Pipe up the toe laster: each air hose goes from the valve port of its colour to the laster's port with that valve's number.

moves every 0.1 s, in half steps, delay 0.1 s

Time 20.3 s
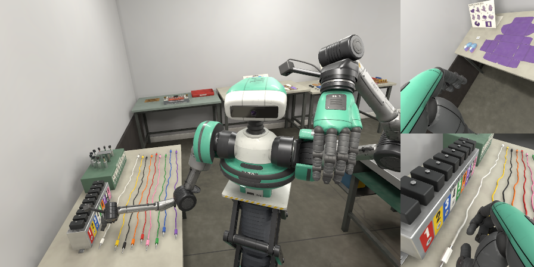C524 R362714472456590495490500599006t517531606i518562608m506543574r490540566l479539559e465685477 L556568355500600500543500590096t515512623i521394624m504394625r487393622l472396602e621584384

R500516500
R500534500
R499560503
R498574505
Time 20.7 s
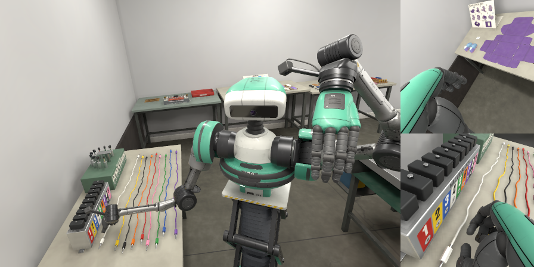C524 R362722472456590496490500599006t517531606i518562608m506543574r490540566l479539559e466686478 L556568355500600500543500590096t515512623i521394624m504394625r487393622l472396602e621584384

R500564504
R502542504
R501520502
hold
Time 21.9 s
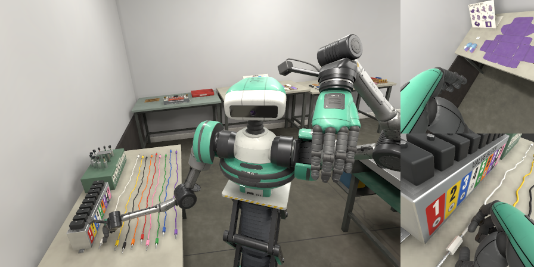C524 R358732471463592486464499593015t517526606i517568608m506543574r490540566l479539559e466686483 L556568355500600500543500590096t515512623i521394624m504394625r487393622l472396602e621584384

R488502497501466497500
R488502497503464496500
R490504498503464496500
R493506499500466496500
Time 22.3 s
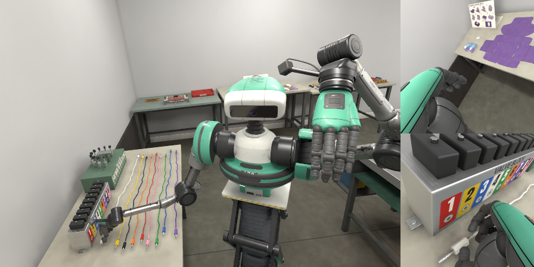C524 R355733470470593479440499580015t517526606i517568608m506543574r490540566l479539559e466687489 L556568355500600500543500590096t515512623i521394624m504394625r487393622l472396602e621584384

R494506501500466496500e496498537
R496506500503468496500
R496514500502480499500
R500522500500492500500
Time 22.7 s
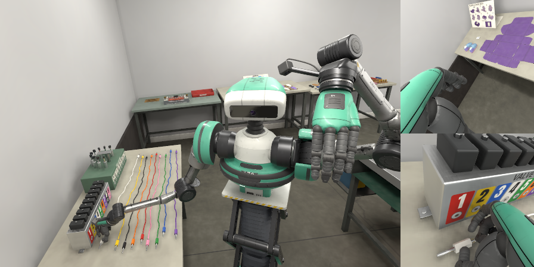C524 R354736470477594474425500566015t517526606i517568608m506543574r490540566l479539559e465686495 L556568355500600500543500590096t515512623i521394624m504394625r487393622l472396602e620584384

R511516499
R524504500
R532498502
R537500502
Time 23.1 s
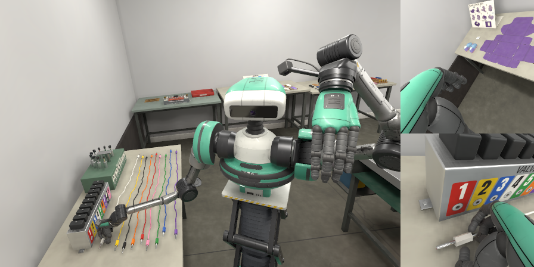C524 R359738470477594474424500565015t517526606i517568608m506543574r490540566l479539559e469688496 L555568355500600500543500590096t515512623i521394624m504394625r487393622l472396602e620584384

R534500501
R527496500
R515482504499498498500
R504466509499494498500
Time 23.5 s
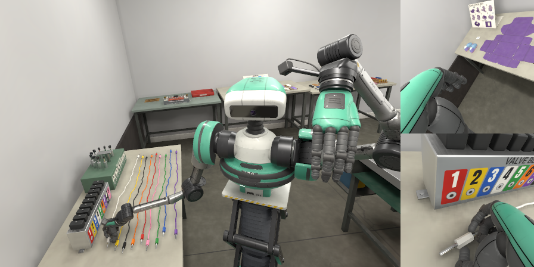C524 R364736471478594474424500565015t517526606i517568608m506543574r490540566l479539559e474689498 L556568355500600500543500590096t515512623i521394624m504394625r487393622l472396602e620584384

R501470511500484500500
R499482512500474500500
R499488512500468500500
R499492512500466500500e495484554
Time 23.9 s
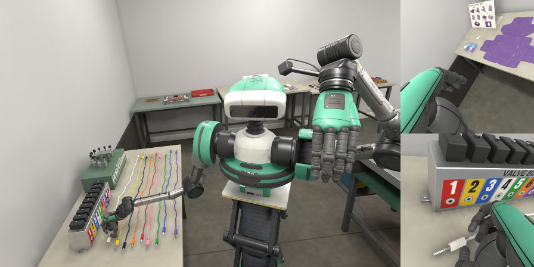C524 R365731473483594471414500551015t517526606i517568608m506543574r490540566l479539559e474688506 L556568355500600500543500590096t515512623i521394624m504394625r487393622l472396602e620584384

R499494512498466501500
R499496512498466501500
R499500512500466500500
R496500511500466500500
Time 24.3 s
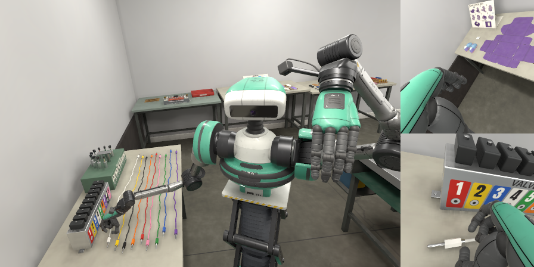C524 R365731475491594467404500527015t517526606i517568608m506543574r490540566l479539559e472684516 L556568355500600500543500590096t515512623i521394624m504394625r487393622l472396602e621584384

R496502511500466500500
R495504509500466500500
R496506506498466501500
R495504504498468501500
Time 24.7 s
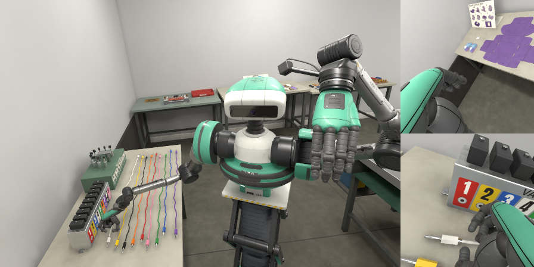C524 R364732477500594466400500501015t517526606i517568608m506543574r490540566l479539559e467678524 L556568355500600500543500590096t515512623i521394624m504394625r487393622l472396602e621584384

R495504503500474500500
R494502501500480500500
hold
R500500500
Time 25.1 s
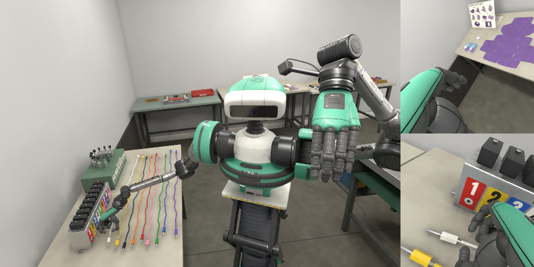C524 R363732477504594466401500487015t517526606i517568608m506543574r490540566l479539559e464675526 L555568355500600500543500590096t515512623i521394624m504394625r487393622l472396602e621584384

hold
hold
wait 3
R501498497
hold
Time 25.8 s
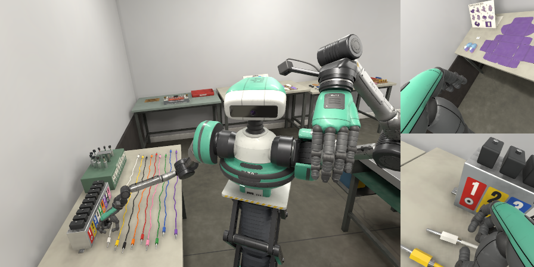C524 R363732477504594466401500487015t517526606i517568608m506543574r490540566l479539559e464675526 L556568355500600500543500590096t515512623i521394624m504394625r487393622l472396602e621584384

hold
hold
R498512496500496500500t501505500i501495500
R494524492500492500500
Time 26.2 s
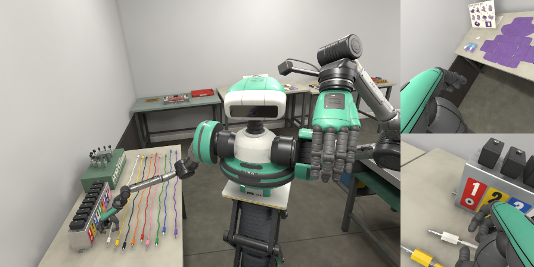C524 R363733477505594466401500486014t517527606i517568608m506543574r490540566l479539559e463675525 L556568355500600500543500590096t515512623i521394624m504394625r487393622l472396602e621584384

R493530490500490500500t500504500i500495500
R497532493500492500500t499500499i500497498
R498526496500496500500t501509496i502490495m500500498r500500498l500501498
R499516498500498500500t500501500i500499500m500500501r500500501l500500501
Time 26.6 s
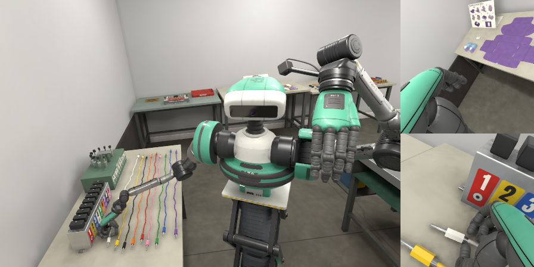C524 R362740475507594466402500480005t517532605i518561606m506543573r490540565l479539559e460675522 L555568355500600500543500590096t515512623i521394624m504394625r487393622l472396602e621584384

Rt501504498i501494498m500500499r500500499l500500499
R500502500t500496502i499505502m500500502r500500501l500500501
Rt499496502i499504502
hold
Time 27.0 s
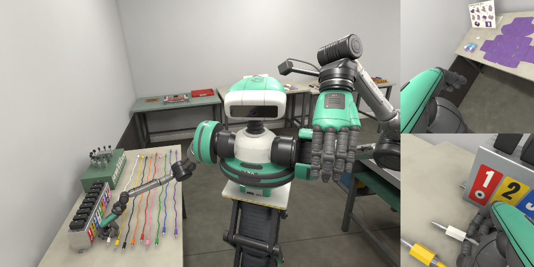C524 R362740475507594466402500480004t518533605i518561606m506543574r490540566l478539559e460675522 L556568355500600500543500590096t515512623i521394624m504394625r487393622l472396602e621584384

Rt499500502i500499502
Rt499503501i500496501
hold
Rt500504500i501495500
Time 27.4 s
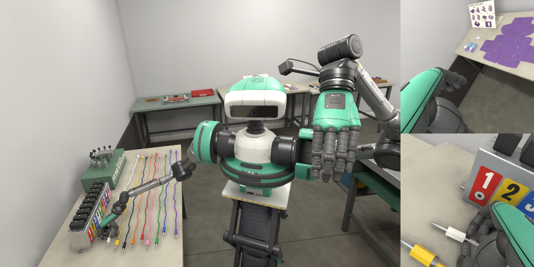C524 R362740475507594466402500480002t517534606i518559608m506543575r490540566l478539559e460675522 L556568355500600500543500590096t515512623i521394624m504394625r487393622l472396602e621584384

Ri501495500
Ri501495500
Rt500503498i500495497m500500499
Rt502516490i503484489m500500497r500500498l501500498
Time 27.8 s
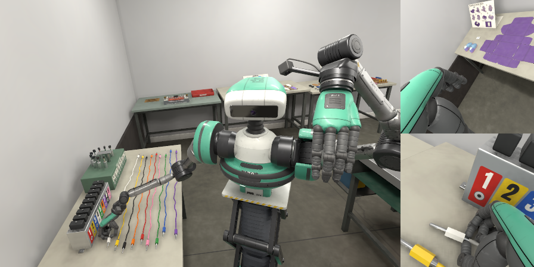C524 R362740475507594466402500480000t518535607i519556609m506543574r490540566l478539559e460675522 L556568355500600500543500590096t515512623i521394624m504394625r487393622l472396602e621584384

Rt504526481i506476480r500500497
Rt504527480i506475479m500500497l501500497
R503502501i506476480m500500497r500500497
R503494501i506476481m500500497r500500497l501500498
